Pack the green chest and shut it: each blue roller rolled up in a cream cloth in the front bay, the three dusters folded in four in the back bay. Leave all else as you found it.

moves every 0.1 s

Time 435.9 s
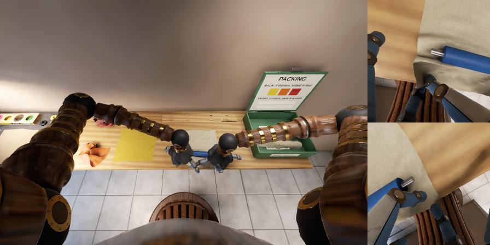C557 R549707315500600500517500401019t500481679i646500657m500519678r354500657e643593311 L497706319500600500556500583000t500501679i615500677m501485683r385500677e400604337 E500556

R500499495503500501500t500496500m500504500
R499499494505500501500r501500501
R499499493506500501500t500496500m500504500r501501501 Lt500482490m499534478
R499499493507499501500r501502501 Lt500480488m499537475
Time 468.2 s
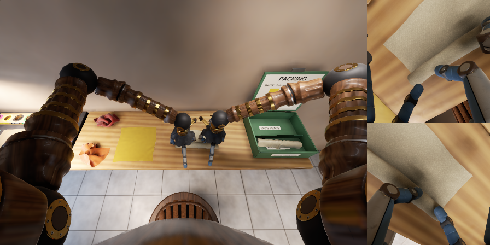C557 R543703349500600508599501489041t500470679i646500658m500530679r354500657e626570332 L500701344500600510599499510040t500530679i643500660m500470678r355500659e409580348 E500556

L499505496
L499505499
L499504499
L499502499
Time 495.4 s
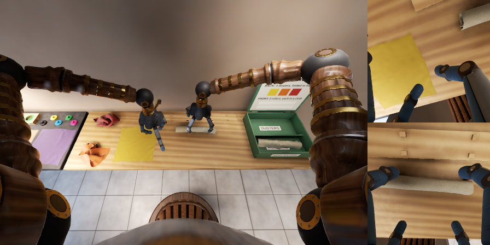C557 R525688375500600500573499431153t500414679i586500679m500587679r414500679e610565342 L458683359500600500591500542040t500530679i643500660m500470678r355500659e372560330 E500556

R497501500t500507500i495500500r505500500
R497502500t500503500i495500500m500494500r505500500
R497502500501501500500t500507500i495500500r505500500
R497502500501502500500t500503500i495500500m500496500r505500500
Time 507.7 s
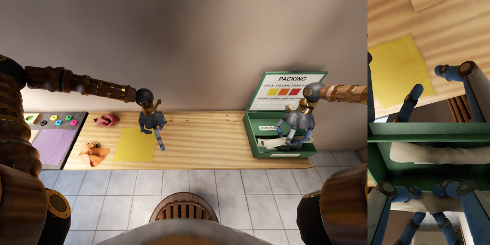C557 R649676338499592461570473434043t500466678i531492677m495529677r471507677e664548283 L457683359500600500591500542040t500530679i643500660m500470678r355500659e371561330 E500556

R511502498497500499500
R507504498
R506506498499499499500
R505509498498499500500
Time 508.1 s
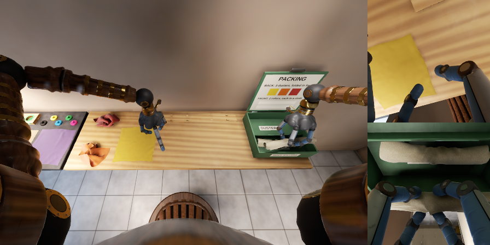C557 R653679338500591458570470435043t500466678i531492677m495529677r471507677e663550284 L457683359500600500591500542040t500530679i643500660m500470678r355500659e371561330 E500556

R504511498
R503513498499500500500e501522501
R503513498499500499500e502528499
R502513498e501524502
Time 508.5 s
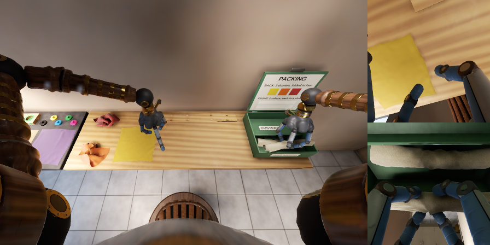C557 R654686337500590456570469436043t500466678i531492677m495529677r471507677e664559284 L457683359500600500591500542040t500530679i643500660m500470678r355500659e371561330 E500556

R502512498499500500500
R500510499499500500500
R499507499499500500500
R500503499
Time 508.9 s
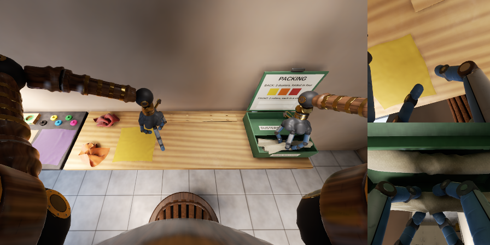C557 R655690337499589455570468436043t500466678i531492677m495529677r471507677e663563285 L457683359500600500591500542040t500530679i643500660m500470678r355500659e371560330 E500556

hold
hold
hold
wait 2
R497497500
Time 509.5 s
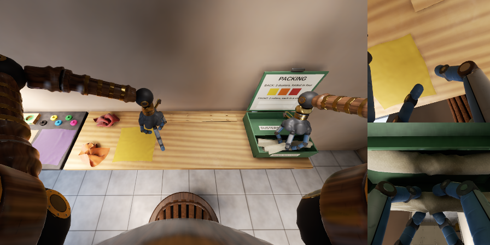C557 R655691337499589455570468436043t500467678i531492677m495529677r471507677e663564285 L457683359500600500591500542040t500530679i643500660m500470678r355500659e371560330 E500556

hold
hold
hold
R499499503
R499500506
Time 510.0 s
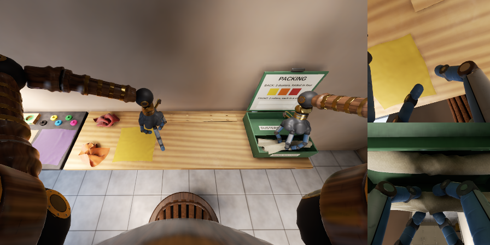C557 R655691338499589455570468436043t500467678i531492677m495529677r471507677e663564286 L457683359500600500591500542040t500530679i643500660m500470678r355500659e371560330 E500556

R499501507
R499502506
R499505503
R499507500
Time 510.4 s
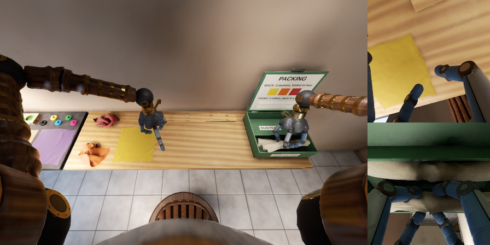C557 R655693340499589455570468436043t500467678i531492677m495529677r471507677e662566288 L457683359500600500591500542040t500530679i643500660m500470678r355500659e371560330 E500556

R499508499
R499507499
R499505498
R499502496499500500500
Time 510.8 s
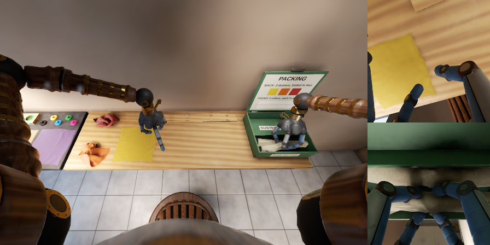C557 R655697340499589455570468436043t500467678i531492677m495529677r471507677e661569289 L457683359500600500591500542040t500530679i643500660m500470678r355500659e371560330 E500556

R499500494
R499500493
R499500493499500499500
R499501495
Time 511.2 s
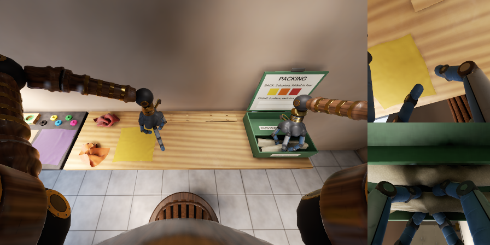C557 R655698338500588453570467437043t500467678i531492677m495529677r471507677e662570289 L457683359500600500591500542040t500530679i643500660m500470678r355500659e371560330 E500556

R499502497e499509500
R499502498e500512497
R499503499e499513499
R499504499500500501500e499514498
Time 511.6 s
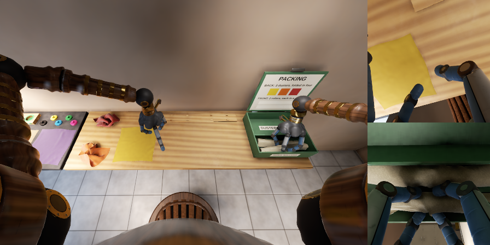C557 R655699337500588453570467437042t500467678i530493677m494529677r470507677e662573287 L457683359500600500591500542040t500530679i643500660m500470678r355500659e371560330 E500556

R499504499502500501500
R498505499504500501500m507478489
R498505499504500501500r523493488
R499506500504500501500
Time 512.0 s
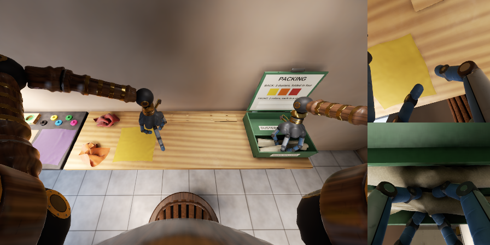C557 R655700338501591458570470435041t500468677i529494676m491529677r470507677e664573284 L458683359500600500591500542040t500530679i643500660m500470678r355500659e372561331 E500556

R499506500505500501500t500515493
R498506500505500501500i480506491m510478489
R498506500505500501500
R498506501506500502500r522492489
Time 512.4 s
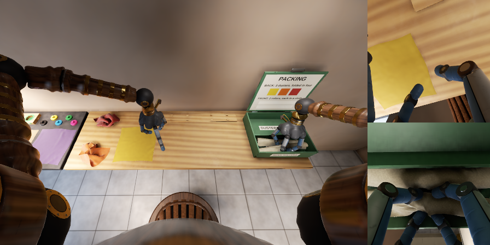C557 R655701339501594465570474433039t500472676i528494676m490530677r471508676e666573280 L458683359500600501591500542040t500530679i643500660m500470678r355500659e372561331 E500556

R499506501506500502500
R499505501505500501500m510476488
R499505501505500500500
R499504502505500500500i479506490m509476488
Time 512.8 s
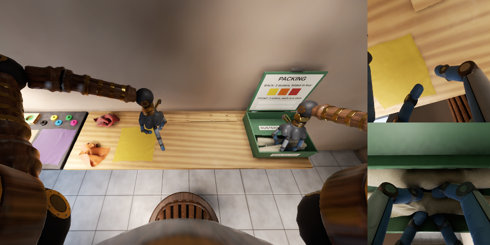C557 R655702340500596473570481431038t500472676i528494676m491530678r472509676e667572275 L458683360500600501591500542040t500530679i643500660m500470678r355500659e372561331 E500556

Rt500509496i482506492m509479490r519491492
Rt500506498i487507495m508485493r513491495
Rt500502500i493507498m508491497r507491498
Rt500500501i496507499m508495498r504491499
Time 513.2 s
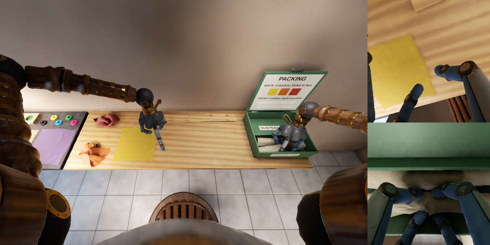C557 R655702341500597476570483431038t500472676i528493677m492529678r472509677e668572273 L458683359500600500591500542040t500530679i643500660m500470678r355500659e371560331 E500556

Rm508494498
Ri495506498r505493498
Rt500501500i497502499m502497499r503498499
hold
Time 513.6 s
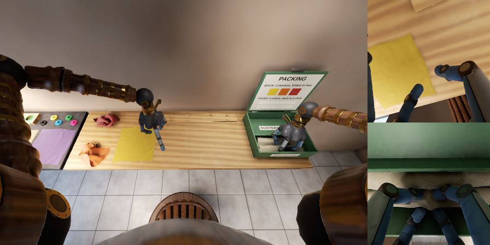C557 R655702341500597476570483431034t500472677i526498677m498526676r474502676e667572274 L457683359500600500591500542040t500530679i643500660m500470678r355500659e371560331 E500556

hold
Rm502497499
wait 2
R498501499
Ri498502500m502498500r501498500
R499501498t500497501i502502501m502503501r497498501
Rt500494502i507502502m502508502r492498503
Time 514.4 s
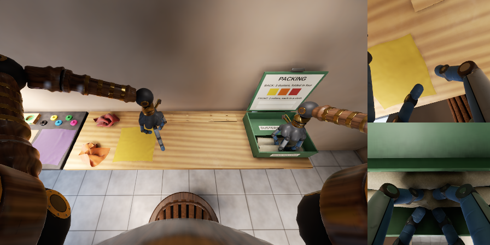C557 R655702341500597476570482431034t500472677i526498677m498526677r475502676e667572274 L457683359500600500591500542040t500530679i643500660m500470678r355500659e371560331 E500556

R499500498t500493502i508502502m502509502r491498503
Ri508502502m502508502r491498502
Ri507501502m500504501r496499501
Rt500495500i508501501m500503500r497500500
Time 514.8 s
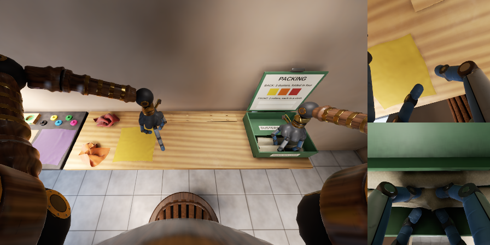C557 R655702340500597476570483431048t500467679i533500678m500535679r465500679e667572273 L457683359500600500591500542040t500530679i643500660m500470678r355500659e371560331 E500556

Ri508500501
Rt500496501i508500501
Rt500495501i508500501m500502500r498500500
R499499500t500495501i507499501m500502500r498500500
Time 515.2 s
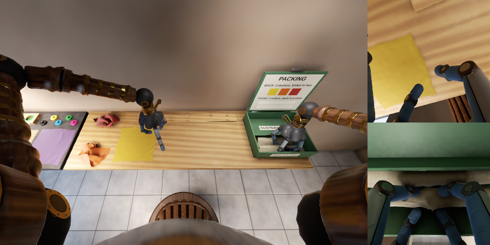C557 R655702340500597476570483431054t500463679i538501679m500537679r464500679e667572273 L457683359500600500591500542040t500530679i643500660m500470678r355500659e371560331 E500556

Rt500495500i507499501m500502500r498500500
R499499499t500494500i507499501m500503500r497500500
Ri507500501m500503500r497500500
Rt500494501i508500501m500504500r496500500
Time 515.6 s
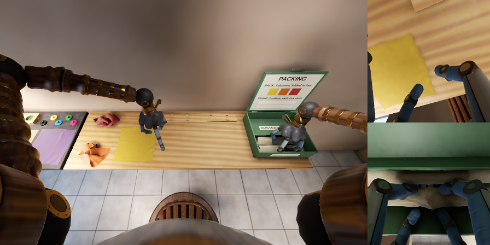C557 R655702340500597476570483431063t500457679i543500679m500540679r461500679e667572273 L457683359500600500591500542040t500530679i643500660m500470678r355500659e371560331 E500556

R499499499
hold
R500499500
Rt500501499i499500499m500498499r503500499
